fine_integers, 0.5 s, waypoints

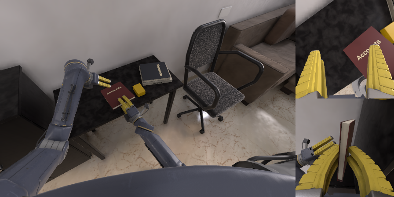R 558 85 122, 88 48 0, 0 0 -100, 13. L 662 223 169, 50 -6 -86, -11 -99 0, 110. Camera 93 -10 736, 59 -8 -80, -14 -99 0
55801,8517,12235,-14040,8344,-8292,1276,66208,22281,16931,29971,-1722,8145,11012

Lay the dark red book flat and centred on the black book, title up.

67757,-7360,13379,-12996,10429,-10492,204,66200,22263,16909,29975,-1723,8142,11008
